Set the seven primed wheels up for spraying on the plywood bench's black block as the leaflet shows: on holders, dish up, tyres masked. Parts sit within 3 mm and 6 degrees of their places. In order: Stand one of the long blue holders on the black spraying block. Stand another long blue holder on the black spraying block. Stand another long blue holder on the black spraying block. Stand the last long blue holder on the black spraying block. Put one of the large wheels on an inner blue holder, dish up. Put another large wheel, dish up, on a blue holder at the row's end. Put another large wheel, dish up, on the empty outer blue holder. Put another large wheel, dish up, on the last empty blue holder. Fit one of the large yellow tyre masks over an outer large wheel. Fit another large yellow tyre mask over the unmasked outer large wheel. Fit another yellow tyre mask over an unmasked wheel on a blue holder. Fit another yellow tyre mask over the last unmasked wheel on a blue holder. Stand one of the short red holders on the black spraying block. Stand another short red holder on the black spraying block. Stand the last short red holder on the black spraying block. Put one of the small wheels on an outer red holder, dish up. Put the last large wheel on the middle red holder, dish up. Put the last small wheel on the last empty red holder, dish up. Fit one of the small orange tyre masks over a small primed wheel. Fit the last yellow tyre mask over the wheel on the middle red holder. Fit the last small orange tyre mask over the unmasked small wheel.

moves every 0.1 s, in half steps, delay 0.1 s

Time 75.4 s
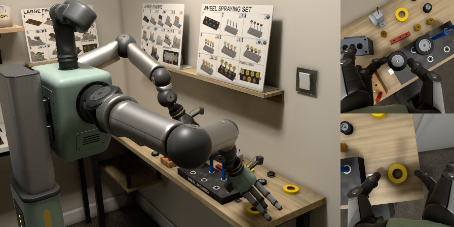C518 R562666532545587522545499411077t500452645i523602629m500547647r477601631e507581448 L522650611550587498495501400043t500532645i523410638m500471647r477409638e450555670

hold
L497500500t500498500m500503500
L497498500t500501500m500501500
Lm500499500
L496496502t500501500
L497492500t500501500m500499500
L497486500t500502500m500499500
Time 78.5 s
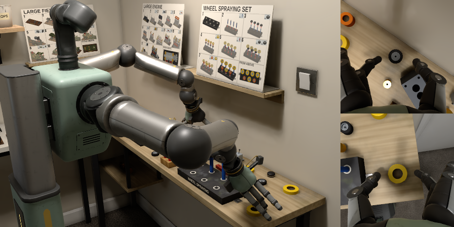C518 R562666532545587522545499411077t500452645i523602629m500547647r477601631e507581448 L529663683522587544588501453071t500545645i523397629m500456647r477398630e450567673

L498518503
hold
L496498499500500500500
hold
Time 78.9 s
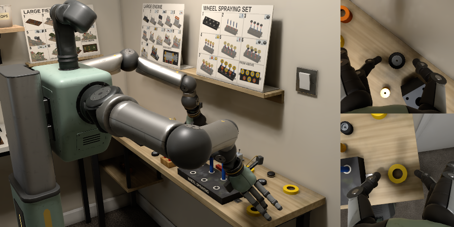C518 R562666532545587522545499411077t500452645i523602629m500547647r477601631e507581448 L529668685521587545590501456071t500545645i523397629m500456647r477398630e451571672

L497502500t500498500m500501500
L497514500t500495500m500505500
L497526500t500491500m500508500
L497528500t500489500m500511500
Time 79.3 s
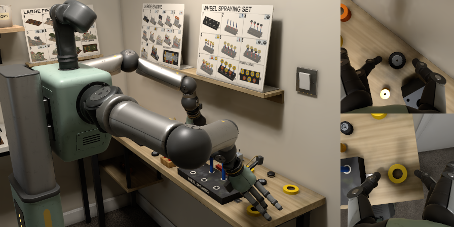C518 R562666532545587522545499411077t500452645i523602629m500547647r477601631e507581448 L529671685521587545590501457067t500543645i523397629m500458647r477398630e451572672

L497522500t500488500m500512500
L496514499t500488500m500512500
L497508500t500497500i500501502m500505499r500501501
Lt500496499i500504504m500505498r500504504
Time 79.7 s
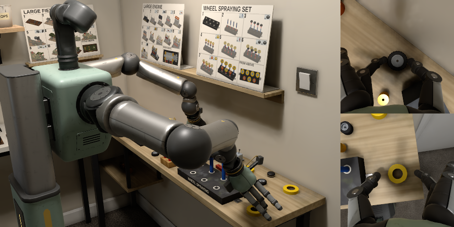C518 R562666532545587522545499411077t500452645i523602629m500547647r477601631e507581448 L529675685521587545590501457044t500532645i523397629m500470647r477398630e452575672

Lt500495499i500506505m500507498r500506505
Lr500506505
Lm500506499
Li500504503r500504503
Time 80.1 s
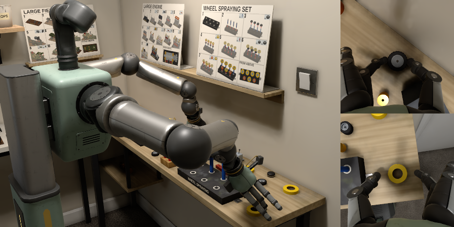C518 R562666532545587522545499411077t500452645i523602629m500547647r477601631e507581448 L529675685521587545590500456043t500532645i523403634m500471646r477404635e452575672

L496496502i500505504
L496484499
L496460495502504501500
L498434486500510500500
L500420468500518500500i500500499r500502501e487444505
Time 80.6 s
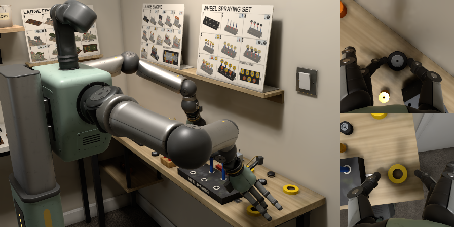C518 R562666533545587522545499411077t500452645i523602629m500547647r477601631e507581448 L529673685521587545590501456043t500532645i523407637m500471646r477407637e451573672

L502420448500528500500e490442500
L504430429500536500500i500500499
L505444420500540500500i500501501
L508456413500544500500
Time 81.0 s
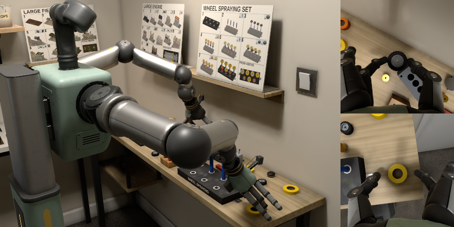C518 R562666532545587522545499411077t500452645i523602629m500547647r477601631e507581448 L530655674530586540579501439043t500532645i523408637m500471646r477409638e448561674

L509466408499544502500
L508474405499546502500
L508480403500546500500
L508484405500544500500
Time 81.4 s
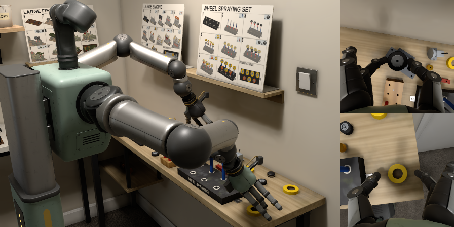C518 R562666532545587522545499411077t500452645i523602629m500547647r477601631e507581448 L532648657540587530558501419043t500532645i523409638m500471646r477409638e447555673

L508488413500540500500
L509490411500542500500
L509492404498546499500
L509492404498546499500
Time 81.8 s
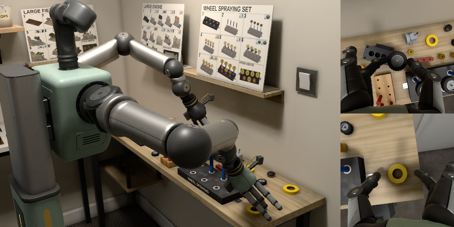C518 R562666532545587522545499411077t500452645i523602629m500547647r477601631e507581448 L535645636547587516529502404043t500532645i523410639m500471646r477409638e449553669

L509494401500546500500e520494472
L512494400500546500500
L510494402500546500500
L510496402498546499500
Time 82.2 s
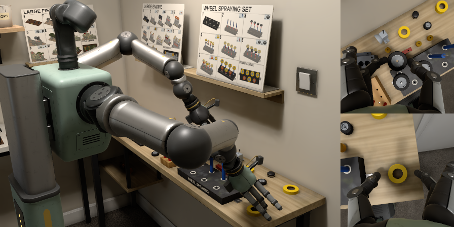C518 R562666532545587522545499411077t500452645i523602629m500547647r477601631e507581448 L538644612550587497491502400043t500532645i523410639m500471646r477409638e453552663

L509500408498544499500
L506502433500532500500
L503504458500520500500
L499504480498510499500
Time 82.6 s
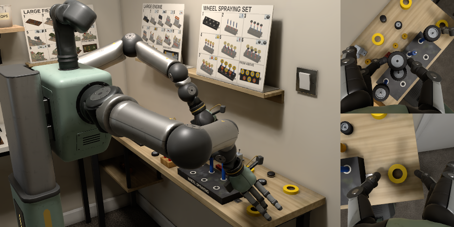C518 R562666532545587522545499411077t500452645i523602629m500547647r477601631e508581448 L541644592546587482461502408043t500532645i523410639m500471646r477409638e459553656

hold
L497500500
hold
hold
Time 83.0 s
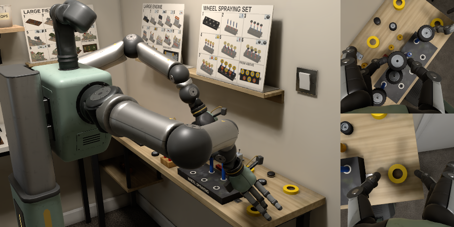C518 R562666532545587522545499411077t500452645i523602629m500547647r477601631e508581448 L541645590546587479457501410043t500532645i523410639m500471646r477409638e459554656

hold
hold
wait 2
L498498474
L500500451
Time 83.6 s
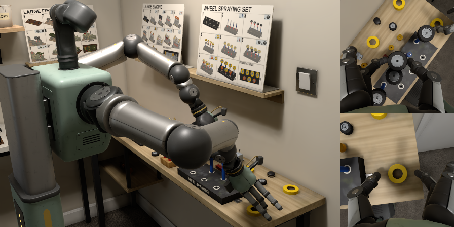C518 R562666532545587522545499411077t500452645i523602629m500547647r477601631e507581448 L541645590546587479457501410043t500532645i523410639m500471646r477409638e459554656

L500502448
L499502463
L498504482
L498506496
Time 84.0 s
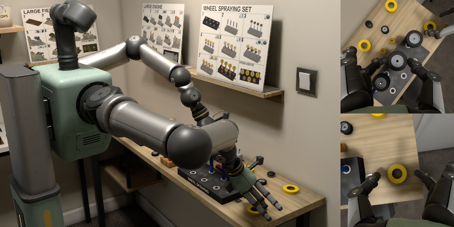C518 R562666532545587522545499411077t500452645i523602629m500547647r477601631e507581448 L542645580546587479457501410043t500532645i523410639m500471646r477409638e463555649

L497508500
L497510500
L497512500
L497512500
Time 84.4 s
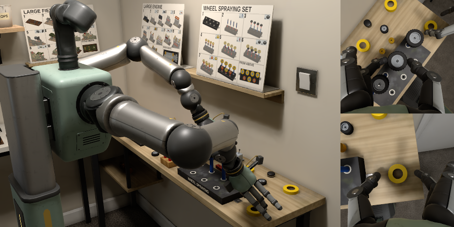C518 R562666532545587522545499411077t500452645i523602629m500547647r477601631e508581448 L542648579546587479457501410043t500532645i523410639m500471646r477409638e464556648

L497512500
L497510500
L497506500
hold
